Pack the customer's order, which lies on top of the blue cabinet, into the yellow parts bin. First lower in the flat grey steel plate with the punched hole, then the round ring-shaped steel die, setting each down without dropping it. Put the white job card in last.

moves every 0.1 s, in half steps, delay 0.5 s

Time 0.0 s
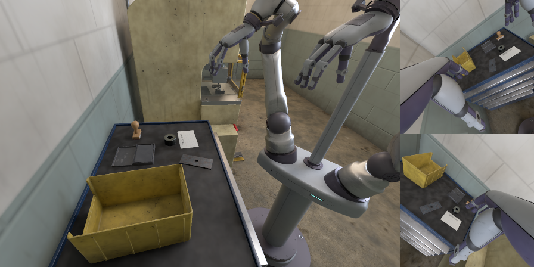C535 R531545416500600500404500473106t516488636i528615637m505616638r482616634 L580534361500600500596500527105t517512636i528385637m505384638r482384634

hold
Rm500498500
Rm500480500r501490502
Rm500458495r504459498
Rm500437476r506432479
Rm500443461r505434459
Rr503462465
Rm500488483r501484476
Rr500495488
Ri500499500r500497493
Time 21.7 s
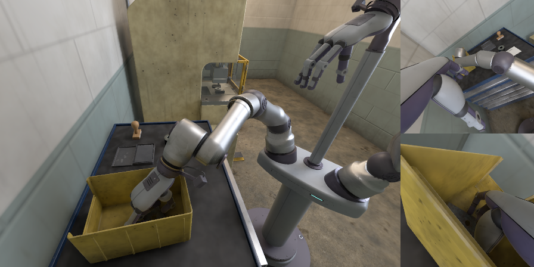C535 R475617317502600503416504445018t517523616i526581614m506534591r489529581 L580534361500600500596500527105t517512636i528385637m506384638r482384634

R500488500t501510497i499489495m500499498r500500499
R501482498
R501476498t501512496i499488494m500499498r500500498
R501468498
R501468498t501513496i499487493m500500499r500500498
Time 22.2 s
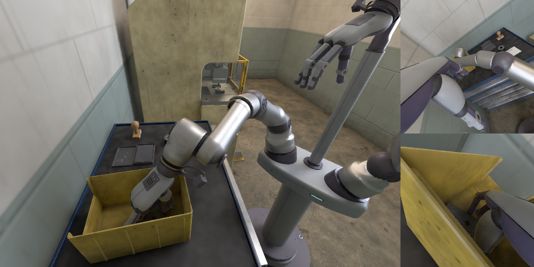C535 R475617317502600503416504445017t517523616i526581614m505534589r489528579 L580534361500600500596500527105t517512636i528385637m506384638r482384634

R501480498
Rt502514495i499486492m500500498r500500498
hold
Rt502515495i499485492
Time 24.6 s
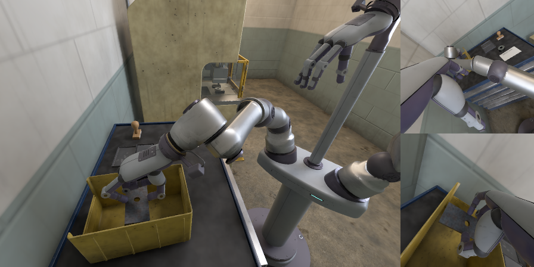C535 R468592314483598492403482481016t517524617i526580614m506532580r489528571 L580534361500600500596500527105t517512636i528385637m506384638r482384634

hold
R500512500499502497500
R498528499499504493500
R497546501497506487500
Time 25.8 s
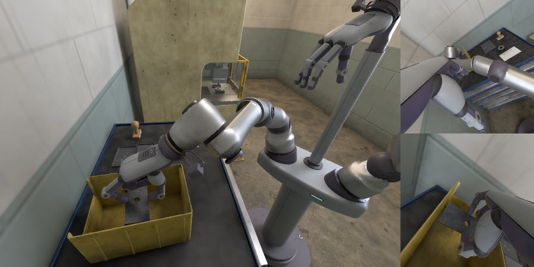C535 R468596314486599492403485483016t517524617i526580614m505532580r489528571 L580534361500600500596500527105t517512636i528385637m506384638r482384634

R504532500502500492500
R504522502503498495500
R502516501502498496500
hold
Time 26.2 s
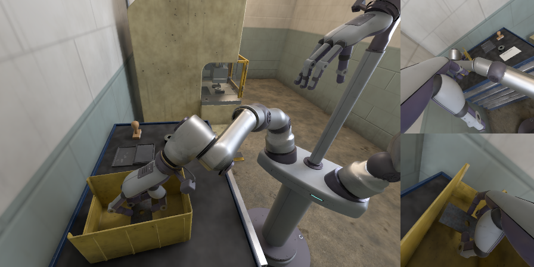C535 R469609314496600493401495484016t517524617i526580614m505532580r489528571 L580534361500600500596500527105t517512636i528385637m505384638r482384634

hold
R500500500
hold
hold
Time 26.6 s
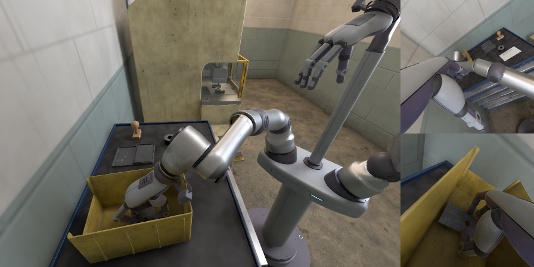C535 R470616315502600496401501483016t517524617i526580614m506532580r489528571 L580534361500600500596500527105t517512636i528385637m505384638r482384634

R500504500
R500506500
R500506500
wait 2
R500504500t501511497i499489495
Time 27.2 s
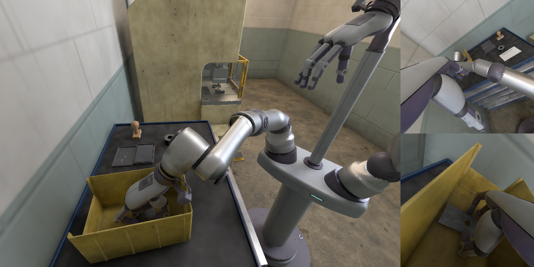C535 R470617315503600496402502483016t517524617i526580614m506532580r489528571 L580534361500600500596500527105t517512636i528385637m505384638r482384634

R500502500t499500500i500500499
R500500500t500499500i500501500
R500498500t500498501i500502500
R500496500t500497501i500503502
R500494500t500492505i500506509m500501509r500500508
R500492500t500493504i500504508m500502513r500501510
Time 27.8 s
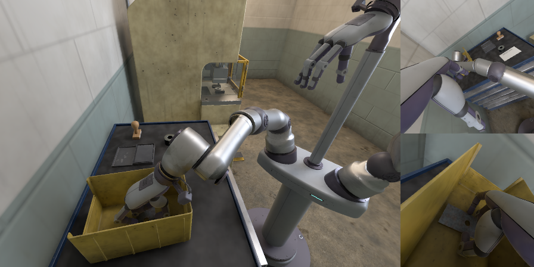C535 R470617315503600495402502483016t517524617i526581614m506532580r489528571 L580534361500600500596500527105t517512636i528385637m506384638r482384634

R500490500i500502504m500502513r500502510
R498482499499500502500m500503509r500502509
R496474498499502506500m500503506
R495464497497502510500r500501504
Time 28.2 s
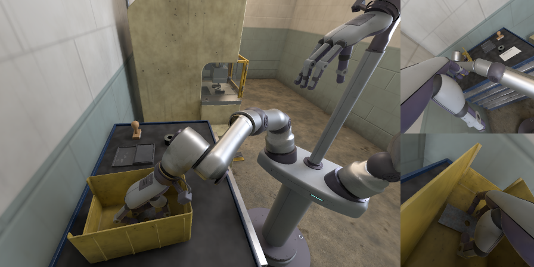C535 R470617315503600496402502483019t517522617i526582615m505532580r489528571 L580534361500600500596500527105t517512636i528385637m505384638r482384634

R494452499495502513500m500501502
R494446499497502514500t500500499r500500501
R495440497496500516500r500500501
R497434496498496517500
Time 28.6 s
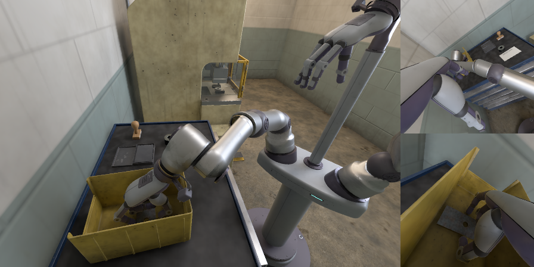C535 R470614315503600495402502483029t517515621i526586622m505534594r489530584 L580534361500600500596500527105t517512636i528385637m505384638r482384634

R500422500500492518500
R505422496503490520500
R503424499503490520500
R503454499503492513500
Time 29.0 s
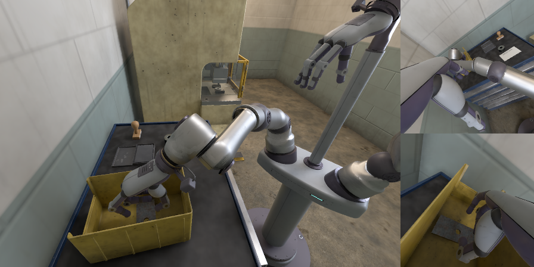C535 R469605315494600493401493485030t517515621i526586622m505536598r489531588 L580534361500600500596500527105t517512636i528385637m505384638r482384634

R501484498
hold
hold
R499500502
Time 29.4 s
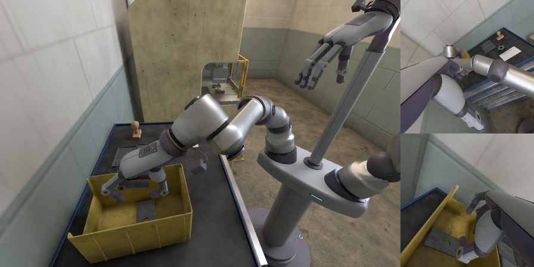C535 R468589314480598492404479480030t517515620i526586622m505536598r489531588 L580534361500600500596500527105t517512636i528385637m506384638r482384634

Rt501498504i500504506m500503505
Rt504491512i501513514m500513517
Rt500483515i502524514m500539534
Rt498478510i502520508m500568533
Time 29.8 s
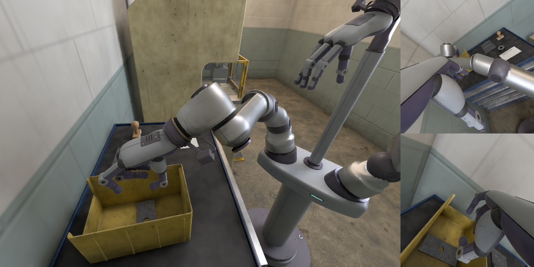C535 R468583314475597492406474476030t517515620i526586622m506536598r489531588 L580534361500600500596500527105t517512636i528385637m506384638r482384634

Rt499484503i501514501m500561519
Rt499491499m500537504
Rt499496499m500515499
hold
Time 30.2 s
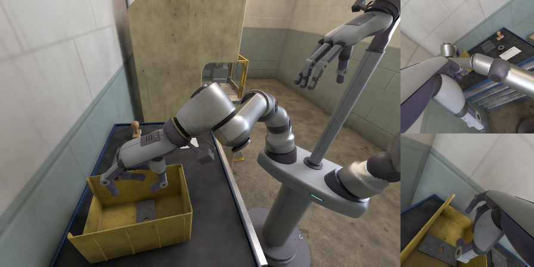C535 R468583314475597492406474476046t520509630i527596633m505545611r489531588 L580534361500600500596500527105t517512636i528385637m506384638r482384634

hold
R504492513502494496500t500508501i499494501m500496500
R507484531504486493500t500514501i499489501m500490500
R508474549503476490500t500515501i499486500m500487500
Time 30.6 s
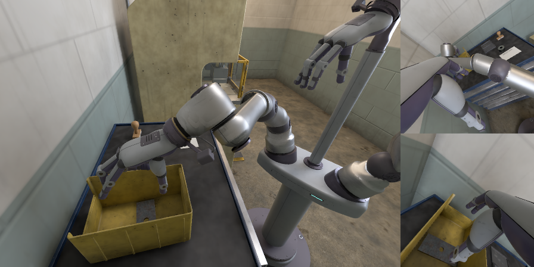C535 R468583314475597492406474476106t517489636i528615637m505612638r489531588 L580534361500600500596500527105t517512636i528385637m506384638r482384634

R512472560504470488500t500513500i499489500m500488500
R513466570506468488500t500506500i499491500m500489500
R513470570506468488500t500504500m500495500
R513476574506466488500t500502500i500500499m500500501
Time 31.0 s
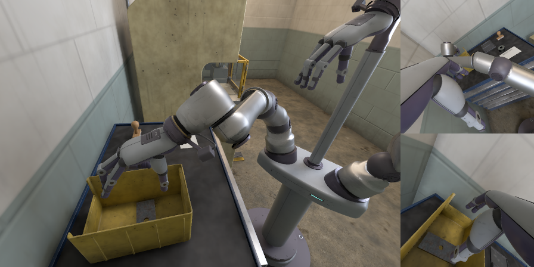C535 R469582316477597493407476473103t517493636i528611638m506613638r489531588 L580534361500600500596500527105t517512636i528385637m506384638r482384634

R511482580506466489500t500506500i500499500m500499500r500500499
R510494582505466491500t500501500m500497500r500500501
R508504590504466493500t500503500i500496500r500500499
R506518593503466495500t500498500i500499500m500499500r500500501
